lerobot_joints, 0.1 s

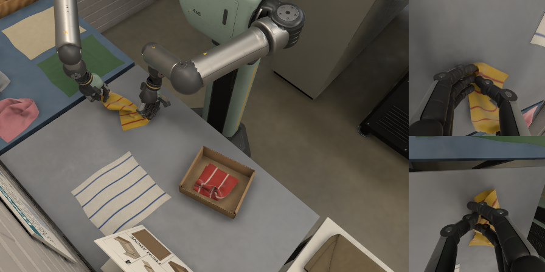R joints 97 40 -127 96 -66 15 -33, 458 -278 68, -27 2 -96, -96 6 27, 0, tips 0 -2 145, 23 -8 143, 0 13 149, -23 -3 143. L joints 83 -15 -120 99 -72 -32 23, 386 -104 28, 38 -2 -92, 92 -6 38, 0, tips 0 5 143, 23 -11 147, 0 -11 148, -23 -10 146. Torso joints 791. Base. Camera 903 499 1202, -44 -26 -86, -62 78 8
{"right_j1.pos": 97.2, "right_j2.pos": 39.8, "right_j3.pos": -127.2, "right_j4.pos": 95.5, "right_j5.pos": -65.6, "right_j6.pos": 15.5, "right_j7.pos": -32.9, "right_grip.pos": 0, "right_thumb_x.pos": 0.0, "right_thumb_y.pos": -2.4, "right_thumb_z.pos": 144.9, "right_index_x.pos": 23.0, "right_index_y.pos": -7.9, "right_index_z.pos": 142.9, "right_middle_x.pos": 0.0, "right_middle_y.pos": 13.4, "right_middle_z.pos": 148.8, "right_ring_x.pos": -23.0, "right_ring_y.pos": -3.1, "right_ring_z.pos": 143.3, "left_j1.pos": 83.1, "left_j2.pos": -15.1, "left_j3.pos": -119.9, "left_j4.pos": 98.9, "left_j5.pos": -71.9, "left_j6.pos": -31.8, "left_j7.pos": 22.8, "left_grip.pos": 0, "left_thumb_x.pos": 0.0, "left_thumb_y.pos": 4.7, "left_thumb_z.pos": 142.6, "left_index_x.pos": 23.0, "left_index_y.pos": -11.3, "left_index_z.pos": 146.8, "left_middle_x.pos": 0.0, "left_middle_y.pos": -10.9, "left_middle_z.pos": 148.5, "left_ring_x.pos": -23.0, "left_ring_y.pos": -10.2, "left_ring_z.pos": 146.2, "t1.pos": 791.1, "forward.pos": 0.0, "left.pos": 0.0, "turn_left.pos": 0.0}

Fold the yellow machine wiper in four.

{"right_j1.pos": 92.8, "right_j2.pos": 38.1, "right_j3.pos": -125.1, "right_j4.pos": 89.4, "right_j5.pos": -66.4, "right_j6.pos": 16.6, "right_j7.pos": -36.6, "right_grip.pos": 0, "right_thumb_x.pos": 0.0, "right_thumb_y.pos": 12.8, "right_thumb_z.pos": 135.6, "right_index_x.pos": 23.0, "right_index_y.pos": -8.6, "right_index_z.pos": 142.6, "right_middle_x.pos": 0.0, "right_middle_y.pos": -2.9, "right_middle_z.pos": 142.2, "right_ring_x.pos": -23.0, "right_ring_y.pos": -3.7, "right_ring_z.pos": 142.6, "left_j1.pos": 82.4, "left_j2.pos": -15.3, "left_j3.pos": -120.5, "left_j4.pos": 98.2, "left_j5.pos": -71.3, "left_j6.pos": -32.3, "left_j7.pos": 22.5, "left_grip.pos": 0, "left_thumb_x.pos": 0.0, "left_thumb_y.pos": -4.7, "left_thumb_z.pos": 137.5, "left_index_x.pos": 23.0, "left_index_y.pos": -11.6, "left_index_z.pos": 147.0, "left_middle_x.pos": 0.0, "left_middle_y.pos": 2.9, "left_middle_z.pos": 142.5, "left_ring_x.pos": -23.0, "left_ring_y.pos": -11.1, "left_ring_z.pos": 146.5, "t1.pos": 797.3, "forward.pos": 0.0, "left.pos": 0.0, "turn_left.pos": 0.0}
